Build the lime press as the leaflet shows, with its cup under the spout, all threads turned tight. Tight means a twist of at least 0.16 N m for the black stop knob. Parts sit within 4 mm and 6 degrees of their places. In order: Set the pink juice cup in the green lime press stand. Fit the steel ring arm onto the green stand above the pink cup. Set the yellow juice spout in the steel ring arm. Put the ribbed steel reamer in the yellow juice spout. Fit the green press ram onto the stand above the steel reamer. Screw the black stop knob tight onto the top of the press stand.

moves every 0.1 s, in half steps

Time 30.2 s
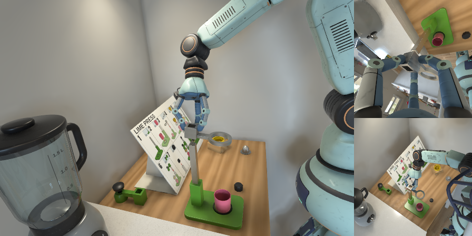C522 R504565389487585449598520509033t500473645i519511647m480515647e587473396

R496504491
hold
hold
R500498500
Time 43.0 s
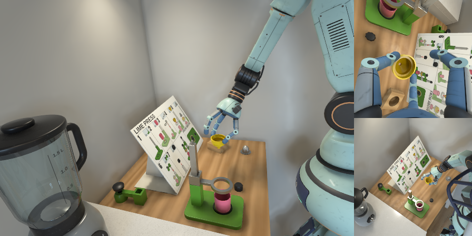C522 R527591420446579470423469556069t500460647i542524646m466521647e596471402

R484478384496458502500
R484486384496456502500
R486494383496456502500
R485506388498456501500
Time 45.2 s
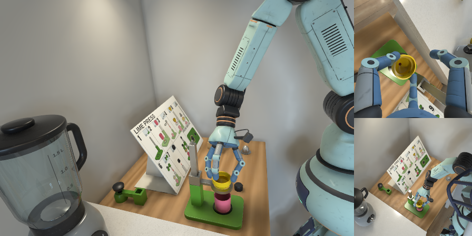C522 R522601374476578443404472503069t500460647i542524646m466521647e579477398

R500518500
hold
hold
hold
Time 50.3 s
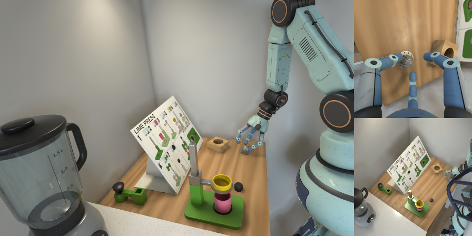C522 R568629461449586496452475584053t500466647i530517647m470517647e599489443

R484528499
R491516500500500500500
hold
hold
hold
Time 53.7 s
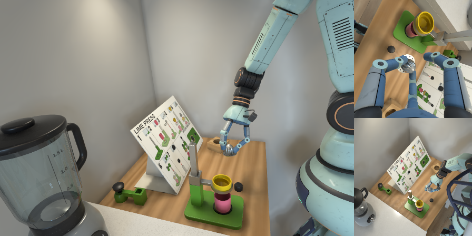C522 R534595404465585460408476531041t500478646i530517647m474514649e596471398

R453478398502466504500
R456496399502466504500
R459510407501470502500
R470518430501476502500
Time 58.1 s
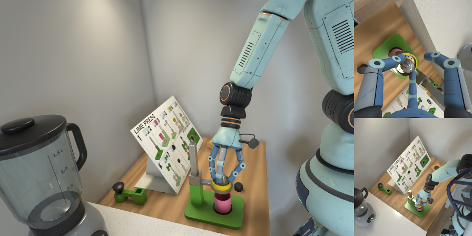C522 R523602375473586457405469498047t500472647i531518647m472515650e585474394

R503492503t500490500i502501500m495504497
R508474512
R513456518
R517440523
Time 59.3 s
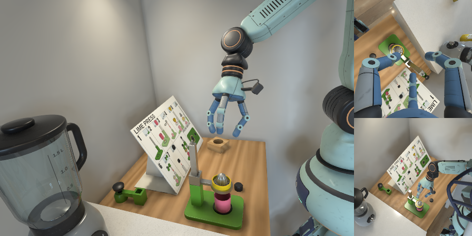C522 R525564379473586457405470498060t500462647i533519647m467519647e616467387

hold
hold
R498500501
B504499500
R500500500 B515495501
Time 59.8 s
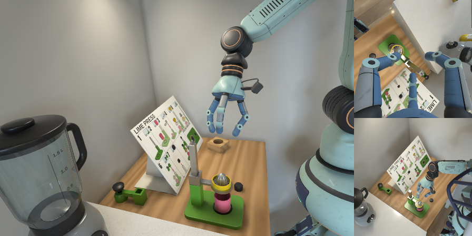C522 R525564379473586457405469498060t500462647i533519647m467519647e615467387

B528490502
B533488502
B527491502
B513496501
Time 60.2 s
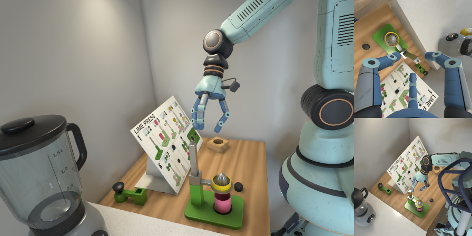C522 R513565388474586456405470498060t500462647i533519647m467519647e605467395

R511498490501500502500
hold
R502498499
hold
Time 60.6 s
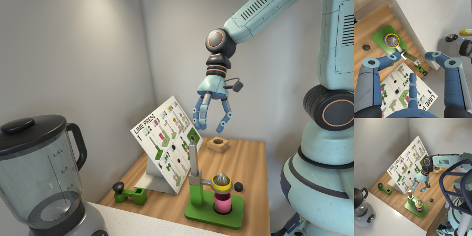C522 R515564387473586457405469498060t500462647i533519647m467519647e605467395

hold
hold
hold
hold
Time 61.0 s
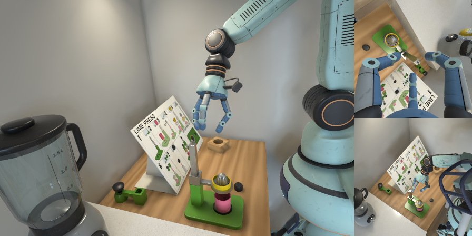C522 R515564387473586457405469498060t500462647i533519647m467519647e605467396

hold
R477496502501500493500
R452490500501500484500
R423490500503500474500
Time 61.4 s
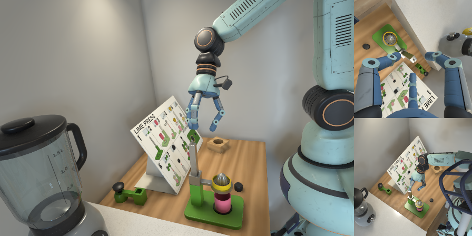C522 R508563387480588458403477497060t500462647i533519647m467519647e599467397

R405492500506502471500
R395502498509504472500
R394510494512506473500
R393518492512508474500
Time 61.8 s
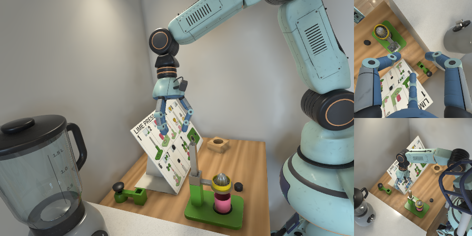C522 R485564386500594465400500500060t500462647i533519647m467519647e571475400

R393526492513510481500
R393536492515512484500
R394546494516514488500
R397554497518518492500
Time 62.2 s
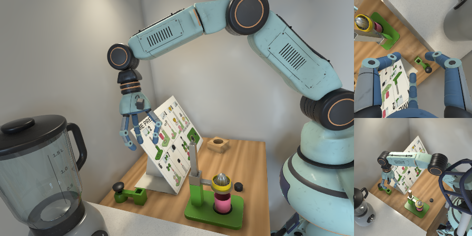C522 R463573385510597476401513510060t500462647i533519647m467519647e545492398

R402562503517522494500
R409570513517528499500
R418574523516532501500
R427576534515540504500
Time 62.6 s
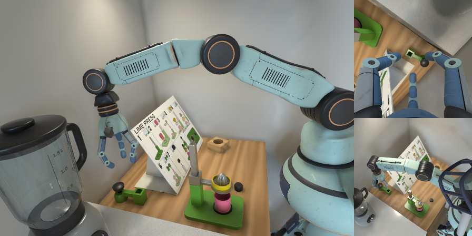C522 R444589389509599487406513533060t500462647i533519647m467519647e527514396

R434580544515548504500
R444580550516552506500
R453578550515550508500
R464564541512542508500
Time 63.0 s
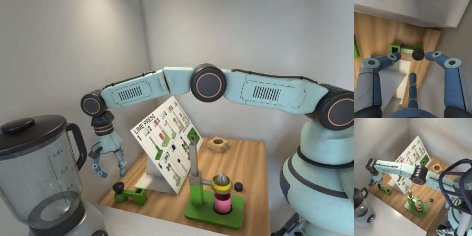C522 R433606399503600496425505566060t500462647i533519647m467519647e519534398

R476544529511530506500
R487522515507516506500
R495506504
hold
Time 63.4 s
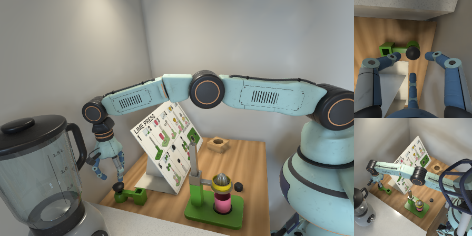C522 R431611402500600500432500573060t500462647i533519647m467519647e517539398

R498500501500500500500
hold
R500500500
hold
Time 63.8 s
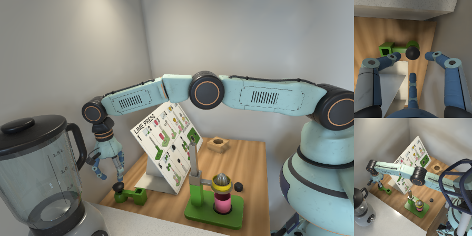C522 R431610402500600500432500573060t500462647i533519647m467519647e517539398

hold
R500522500
R500542500
R500548500
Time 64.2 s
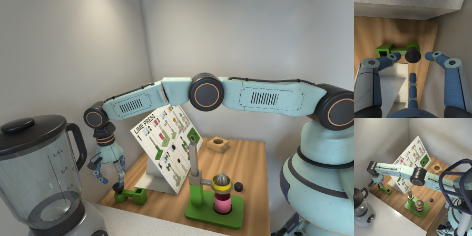C522 R431616402500600500432500573060t500462647i533519647m467519647e517540398

R500542500502500499500
R501538502
R500534500
R500518500
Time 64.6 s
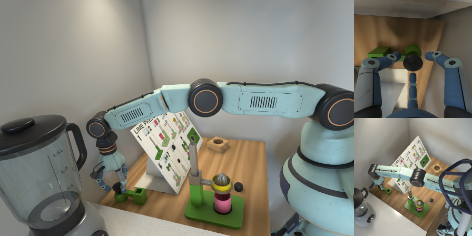C522 R431624402501600501432500573060t500462647i533519647m467519647e516545398

hold
R500500500
hold
hold
hold
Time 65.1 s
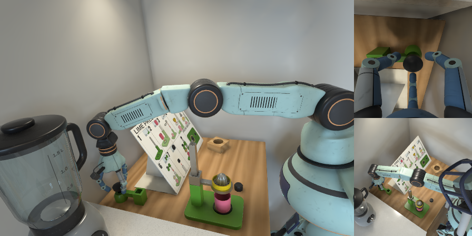C522 R431624402501600501432500573060t500462647i533519647m467519647e516545398

Rt500512500i489494500m511494500
hold
Rt500512500i489494500m511494500
Rt500508497i489494496m510494496
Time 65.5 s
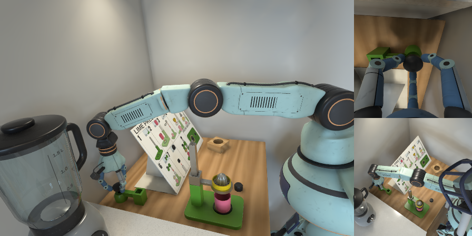C522 R431624402501600501432500573039t500473647i524514648m477513647e516545398

Rt500519491i476486486m522487487
Rt500521489i473484483m526485484
Ri475484485m524486486
Ri474484484m525486485
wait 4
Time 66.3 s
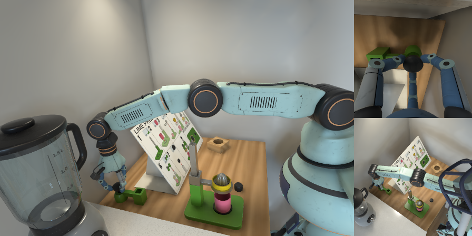C522 R431625402500600501432500573036t500474646i523514646m478512646e516545398

R502496499
hold
hold
hold
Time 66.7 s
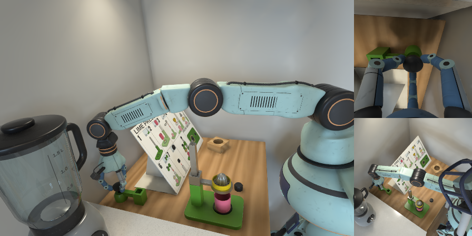C522 R431624402500600501432500573036t500474646i523514646m478512646e516545398

R502468499
R504436498499498498500
R510406493497492497500t500523489i474483484m527486484
R518388487497486497500t500526487i471481480m531484480
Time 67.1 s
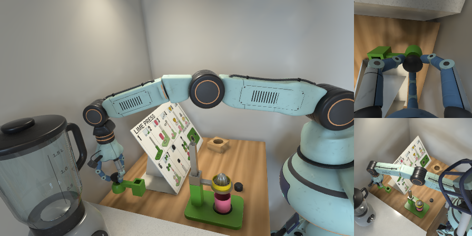C522 R432610401501600499429501570036t500473646i522513646m478512646e517538398

R523376483494482496500t500529485i468479477m534483477
R526378479492478497500t500530483i466478475m535482475
R529380482493472499500t500530484
R532378483494466501500
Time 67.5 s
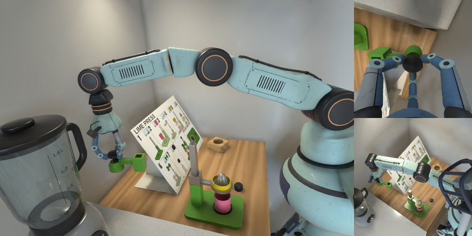C522 R437583396502600495417504556036t500473646i522513646m478512645e523522397

R541382490496456502500
R551386496501448502500
R558394506504450500500
R560402514507452501500
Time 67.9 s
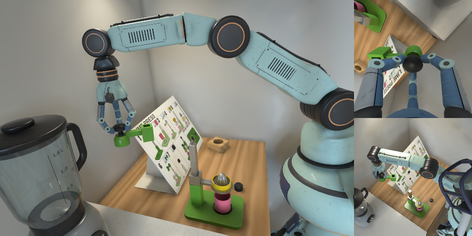C522 R448559397501600497402501522036t500473646i522513646m478512645e533504397

R551424516507462501500
R538446511505474502500
R519472507
R505490502
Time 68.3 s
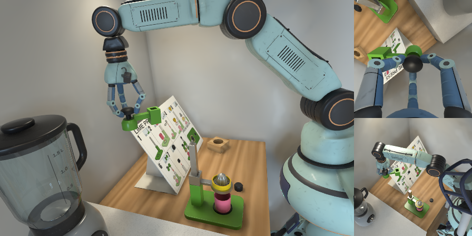C522 R455550399499600500400499506036t500473646i522513646m478512645e543494397

R500500500501500497500
hold
Ri466478476m534481477 B499500500
B492500500
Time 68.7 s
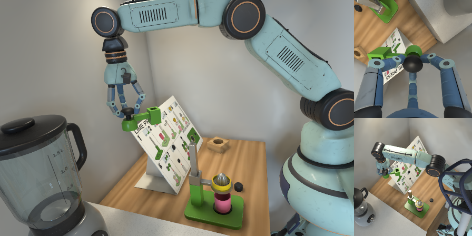C522 R455550399499600500400499505036t500473646i522513646m478512645e542494397

B480500500
B466500500
B454499500
B445499500
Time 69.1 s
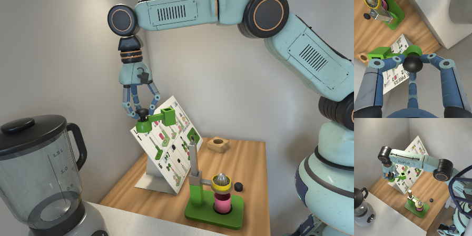C522 R470550393500600500400500505036t500473646i522513646m478512645e555494393

B441499500
B441500501
B444500501
B452500500
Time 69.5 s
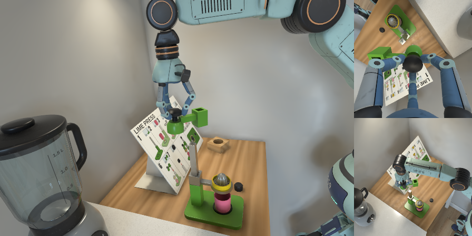C522 R495550384499600500400499505036t500473646i522513646m478512645e579494384

B463499500
B475499500
B490500500
R495500503
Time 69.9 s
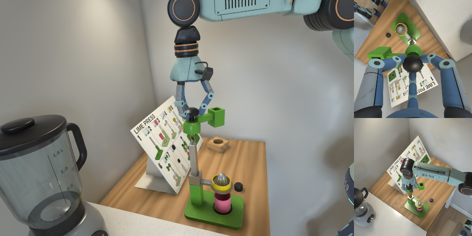C522 R504550381499600500400499505036t500473646i522513646m478512645e591494380

hold
hold
hold
hold
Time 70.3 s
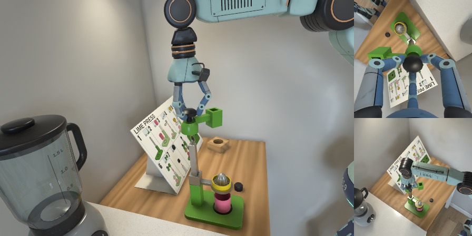C522 R503550382499600500400499505036t500473646i522513646m478512645e590494380

hold
Rt500531483i467477476
hold
hold
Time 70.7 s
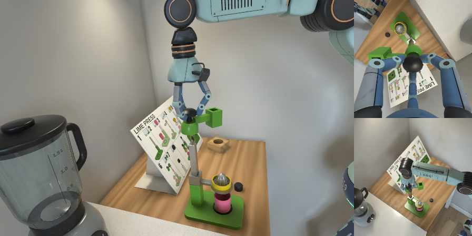C522 R502550382499600500400499505036t500473646i523512646m478512645e590494380

R506496499502482499500
R512498497501462497500
R518498496499442498500
R522498494499430498500
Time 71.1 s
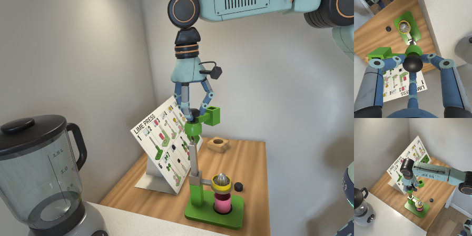C522 R505550381500600500404500472036t500473646i523512646m478512645e592492380

R523498494501424497500
R523500494501422497500
R522502494501420497500
R523504494499420498500
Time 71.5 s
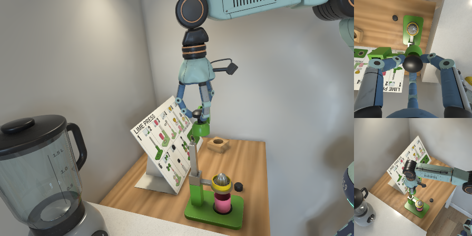C522 R510551380501600500436501423036t500473646i523512646m478512645e596488380

R524504495500420500500
R526506495502420499500
R526504495502420499500
R525506493500420500500
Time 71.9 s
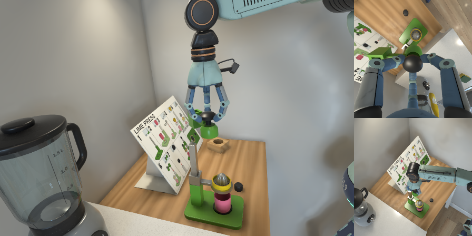C522 R515553379501600500492500400036t500473646i523512646m478512645e601485379

R524504495500422500500
R524504495500424500500
R522504496501432502500
R521506497501440502500
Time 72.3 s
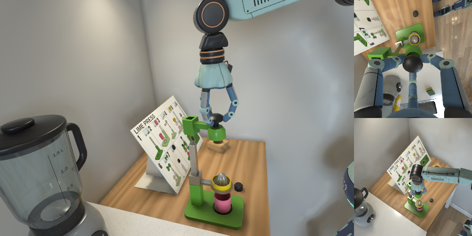C522 R520555378501600500544500410036t500473646i523512646m478512645e606481379

R516506497501452502500
R511506499500466500500
R506502499500478500500
R504498500501490502500
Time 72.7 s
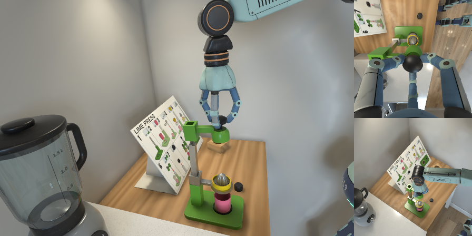C522 R523556377501600500564499423036t500473646i523512646m478512645e608480379

R502496499
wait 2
Rm533481477
hold
R500496500499500503500
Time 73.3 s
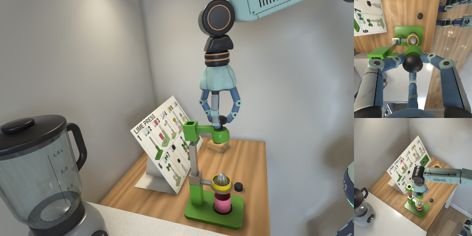C522 R523556377501600500564499423036t500473646i523512646m478512645e609480379

hold
hold
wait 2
R501498502
R501500502
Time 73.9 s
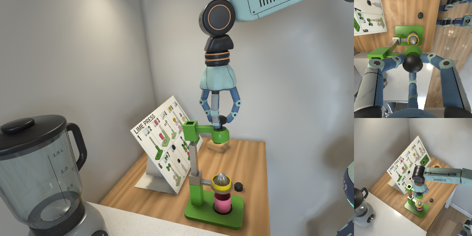C522 R523556377500600499564499423036t500473646i523512646m478512645e609480379

hold
hold
hold
hold
R501500497502500504500
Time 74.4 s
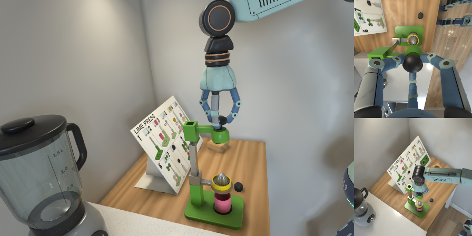C522 R523557377500600499564500423036t500473646i523512646m478512645e609480379

R501502497503500505500
R503502497503500505500
R501502497503500505500
R502502499
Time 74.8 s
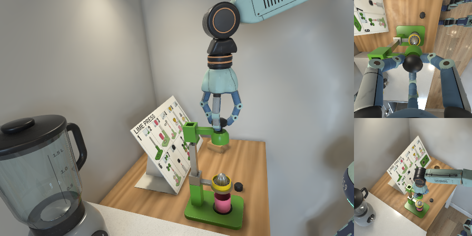C522 R523558377497600501564503423036t500473646i523512646m478512645e610479379

R502504499502500504500
R502506499
R502506499
R502508499
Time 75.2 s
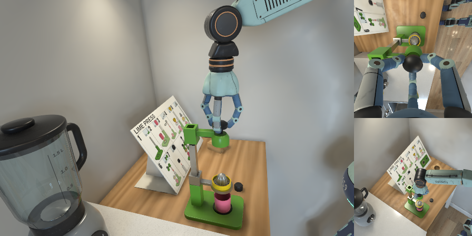C522 R523560377496600501564504423036t500473646i523512646m478512645e611478379

R500508500
R500508500
R500508500
R500508500
